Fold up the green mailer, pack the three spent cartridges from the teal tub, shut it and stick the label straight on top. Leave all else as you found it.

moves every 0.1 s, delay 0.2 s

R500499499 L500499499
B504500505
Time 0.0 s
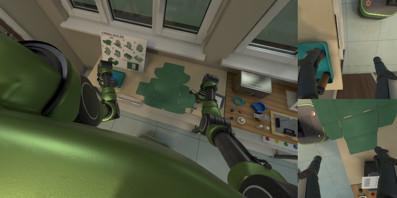C567 R595723333500600500543500590126t500425646i512574647m488574647e578637271 L428723360500600500457500410126t500575645i512426647m488426647e455650294

B515500516
B528501530
B538502540
B539502543
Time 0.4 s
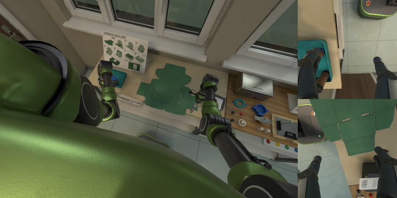C567 R596723334500600500543499590126t500425646i512574647m488574647e579637272 L428723362500600500457500410126t500575645i512426647m488426647e456650296

B534501536
B521500523
R498496493
hold
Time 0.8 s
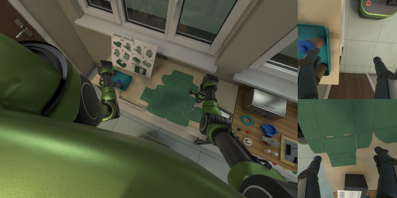C567 R595724332500600499543501590126t500425646i512574647m488574647e577636267 L427724359500600499457499410126t500575645i512426647m488426647e454650291

hold
hold
hold
hold
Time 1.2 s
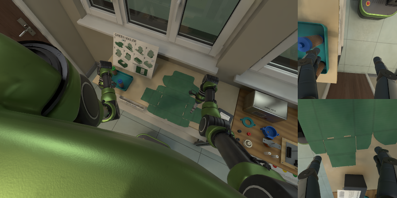C567 R595723333500600500543499590126t500425646i512574647m488574647e578638272 L428723361500600500457500410126t500575645i512426647m488426647e456650295

hold
hold
hold
hold
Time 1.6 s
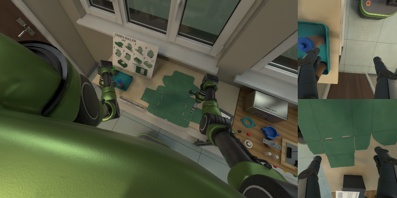C567 R595723332500600500543500590126t500425646i512574647m488574647e578637270 L427724360500600500457500410126t500575645i512426647m488426647e455650293

hold
hold
hold
R494499502500511499500 L517491498505511494500t500492500i500508500m500508500
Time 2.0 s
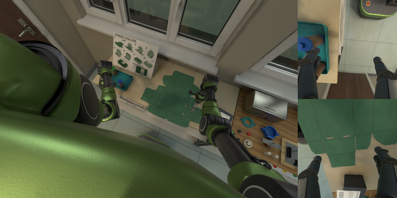C567 R595723333500600500543500590126t500425646i512574647m488574647e578637272 L428723361500600500457500410126t500575645i512426647m488426647e456650295

R486497504500522499500 L535482497509522487500t500488500i500512500m500512500
R480496505500530498500 L555480501511532482500t500489500i500511500m500511500
R478494505500533498500 L567483509510534481500t500489500i500511500m500511500
R478494505500534498500 L574489516507534481500t500489500i500511500m500511500
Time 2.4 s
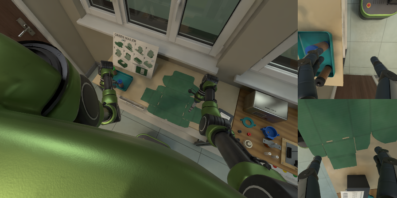C567 R593723334501600500555500584126t500425646i512574647m488574647e578637270 L434721360508600505446508416113t500566646i512436647m488436647e457651289

R478493507499535499500 L577491521505533481500t500489500i500511500m500511500
R478492507499535499500 L577492523504532482500t500489500i500511500m500511500
R478492506499535500500 L577491522504532482500t500489500i500511500m500511500
R478491505499535500500 L577490521505531482500t500489500i500511500m500511500
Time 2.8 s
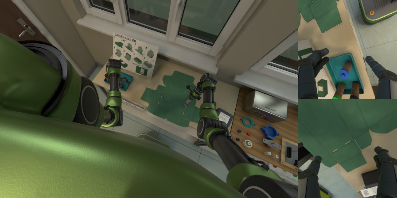C567 R585721337503600498585498553126t500425646i512574647m488574647e575640267 L461717367533594504421530447084t500551646i512450647m488450647e461652288

R477490504499535500500 L577489520505531481500t500489500i500511500m500511500
R477490504498535500500 L577488520506531481500t500489500i500512500m500512500
R477490504498534501500 L577488520506532481500t500488500i500512500m500512500
R478490505498534501500 L577487519507532481500t500488500i500512500m500512500
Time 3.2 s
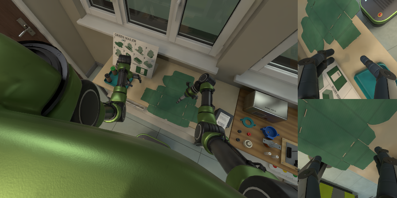C567 R578718338503600496598498522126t500425646i512574647m488574647e573643263 L483714373549587495415546474061t500539646i512462647m488462647e463651292

R478490504499534501500 L577487519507532481500t500497499i500501499m500501499
R478489504499535501500 L578486518508532480500t500491497i500507498m500507498
R480490503499533501500 L574486517508530481500t500496500i500504500m500504500
R485492502499524502500 L554488512506521486500
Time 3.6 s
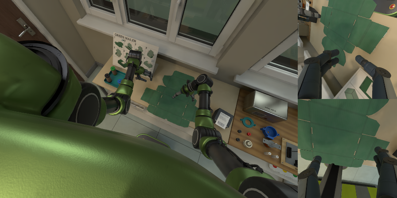C567 R570715340500600492598499479126t500425646i512574647m488574647e570646257 L511709379563575479426566512039t500528645i512472646m488472646e470646305

Lt500498501i500503501m500503501
R497498499500505501500 L511497502501504497500t500491497i500507498m500507498
R499499499 Lt500499500i500502500m500502500
L500499499
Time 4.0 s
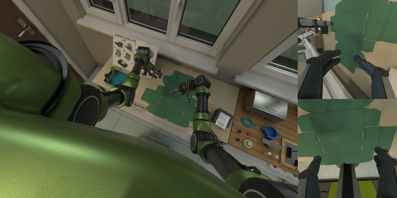C567 R566713341496600492591500459126t500425646i512574647m488574647e568647254 L524707382567568470437573528030t500524645i512477647m488477647e474642311

hold
R500501499 L500501499
R501507499e501506502 L500507499e501506501
R501515499e500515502 L500515499e501515501
R500524499e501523502 L500524499e501523502
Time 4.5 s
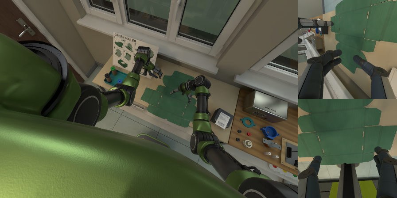C567 R566713341496600492591500459126t500425646i512574647m488574647e568648254 L525707382567568470438573528028t500523645i512478647m488478647e475642312

R500532499e500527502 L500531499e501526502
R500533499e500527502 L500533499e501527502
R500531499e500527502 L500530499e501527502
R500528499e500527502 L500528499e501527502
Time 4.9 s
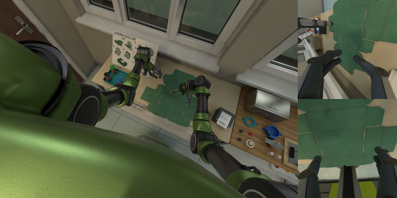C567 R566714341496600492591500459126t500425646i512574647m488574647e568649254 L525708383567568470438573528028t500523645i512478647m488478647e475643312

R500527499e500527502 L500526499e501527501
R500527498e500527502 L500527499e501527501
R500527499e500527502 L500526499e501527501
R500524499e500528501 L500524499e500528501
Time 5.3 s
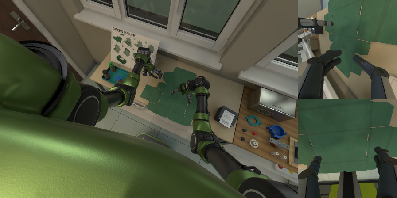C567 R566715341496600492591500459126t500425646i512574647m488574647e568647254 L525708382567568470438573528028t500523645i512478647m488478647e475642312

R500518499e500526501 L500518499e500526500
hold
hold
hold
